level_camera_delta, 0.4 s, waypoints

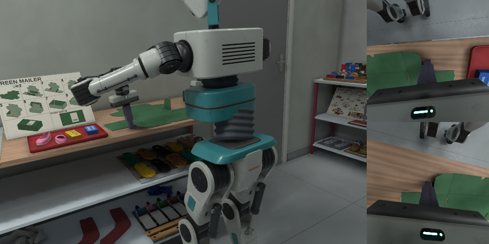R 74 388 1552, -11 99 -8, -82 -14 -55, 0. L -277 387 1316, 11 99 8, -82 13 -56, 0. Base. Camera 1253, -2 28 96, 100 6 0

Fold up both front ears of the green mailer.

R489494492492501512501 L511494509509501487501 B500500500
